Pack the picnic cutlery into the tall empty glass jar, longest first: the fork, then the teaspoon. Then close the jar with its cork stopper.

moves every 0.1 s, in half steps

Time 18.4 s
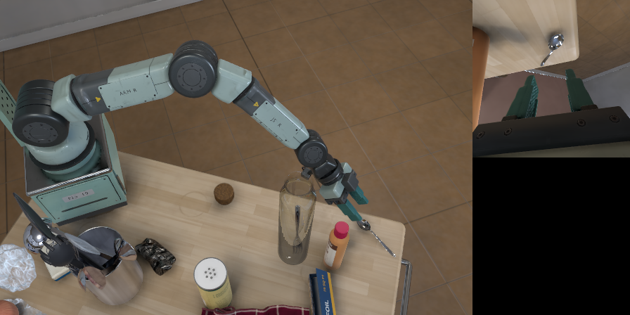C554 R563754387558575468547502588044e466659426

R524538486510514483500
R516524491507508491500
R509512496
R503504497501500497500
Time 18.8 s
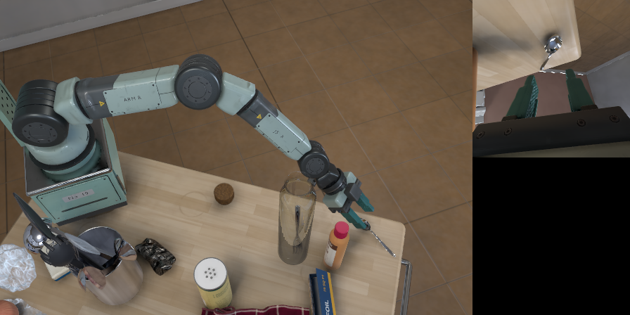C554 R566758385561572468551495586044e467668425

hold
hold
R504504498
R508512494
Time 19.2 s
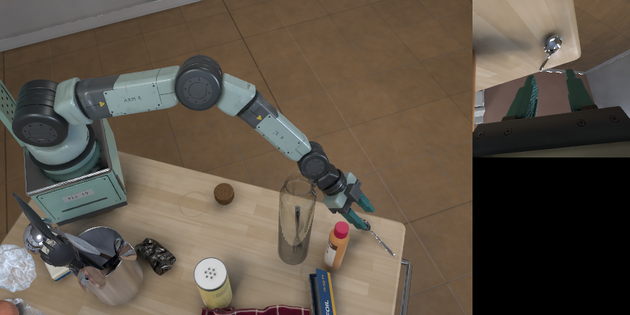C554 R566759385562572468551494586044e467668424

R519526488
R528536484
R530540483
R528538484
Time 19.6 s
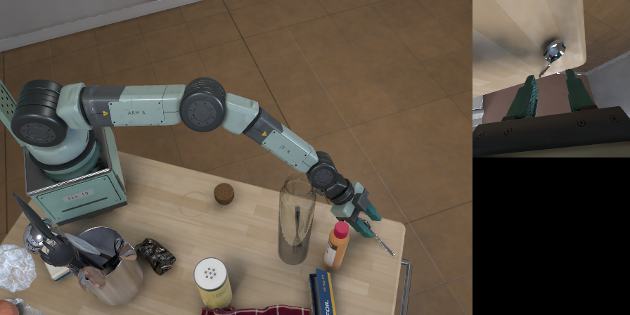C554 R572767382562572468551495586044e468680419

R521534489
R512526493
R507518497
R504512498
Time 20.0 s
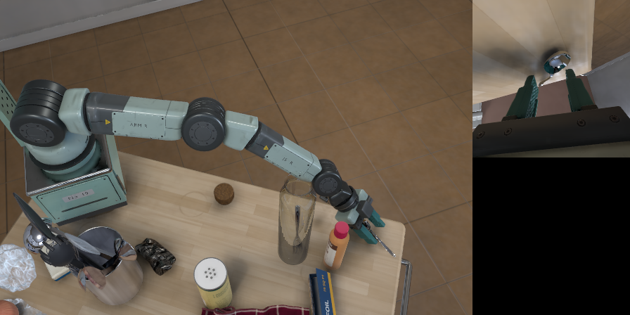C554 R575772380562572468551494586044e468691414

hold
hold
R500500500500500500460
R500500500500500500460
R500500500500500500460
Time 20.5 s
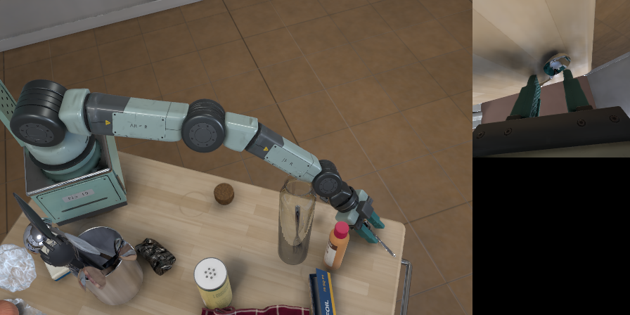C554 R575772380562572468551494586029e467692414

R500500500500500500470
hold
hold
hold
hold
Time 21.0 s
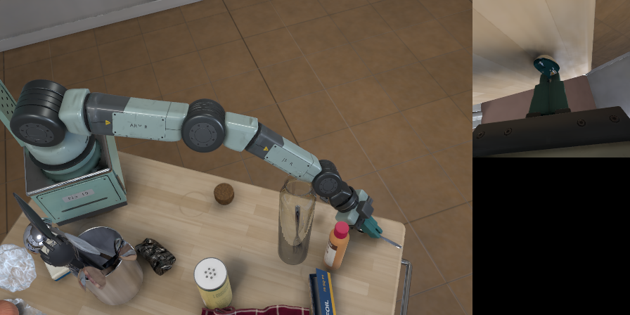C554 R575772380562572468551494586004e467692414

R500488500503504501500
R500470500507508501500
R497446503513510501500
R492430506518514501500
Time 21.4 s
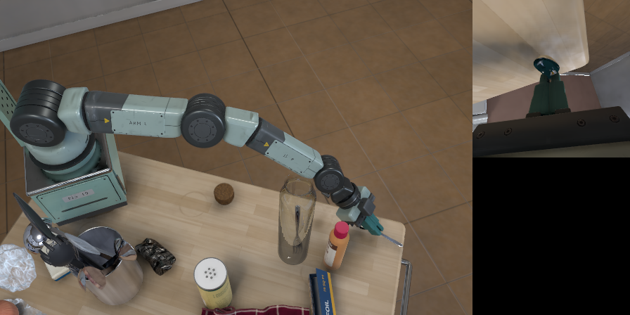C554 R574766381560574469555490583004e468685414

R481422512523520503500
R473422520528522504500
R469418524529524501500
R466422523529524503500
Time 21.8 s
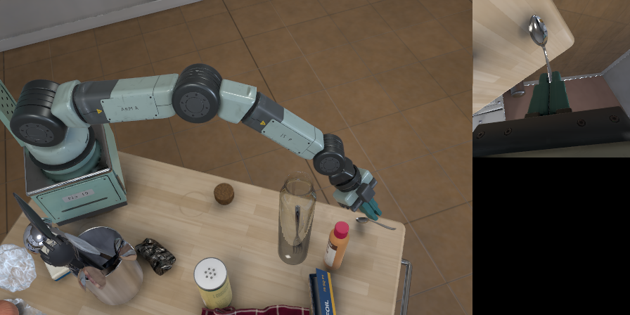C554 R569749384554580474568477570001e467664415

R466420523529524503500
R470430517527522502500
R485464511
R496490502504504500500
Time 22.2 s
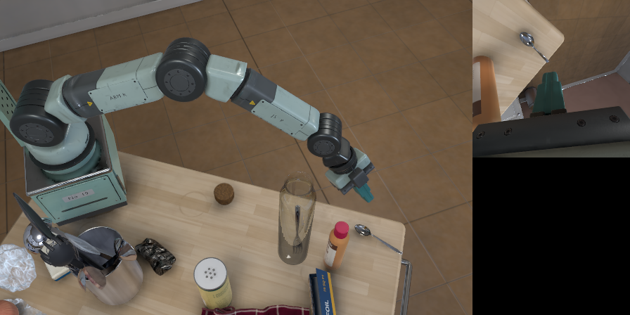C554 R564735388550584481577466555000e463649415

hold
hold
R501516497494494500500
R504532494487486499540
